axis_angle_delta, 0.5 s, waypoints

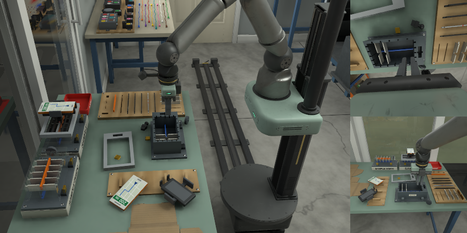R 511 236 954, 0 1 -100, 0 -100 -1, 11. Base. Camera 571 1276 1674, -7 -81 -58, -100 8 1

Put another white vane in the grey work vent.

position: -2.1 -16.7 -3.3; rotation: -0.99 -0.06 0.14 0.4; gripper: 1.4
base: 0.0 0.0 0.0
